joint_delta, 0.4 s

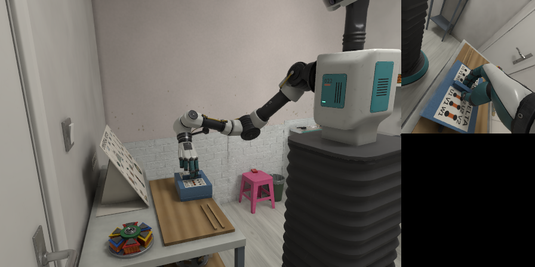R joints 17 41 91 79 -95 -70, 433 -354 85, 3 3 -100, 20 98 4, 15, tips 16 32 124, 25 62 125, 8 62 125, -10 43 56, -22 42 51. Torso joints 442. Base. Camera 832 555 493, -43 -88 -23, -90 44 -3

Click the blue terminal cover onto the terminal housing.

R452556616529555558527t499483500i499516500m498517500r500498506l501498506 B500500500
